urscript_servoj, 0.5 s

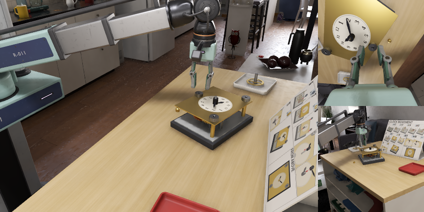R joints -22 103 144 151 0 -104 100, 728 278 135, 0 0 -100, -98 -22 0, 32. Torso joints 558. Base. Camera 996 -444 489, -44 75 -50, 87 50 -1
servoj([-0.3881, 1.8049, 0.144, 0.151, 0.0050, -1.8081, 1.7432])
rq_move(171)
set_torso([0.558])
set_base([0.000, 0.000, 0.0000])

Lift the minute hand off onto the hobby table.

servoj([-0.3508, 1.7878, 0.167, 0.173, 0.0031, -1.7884, 1.7018])
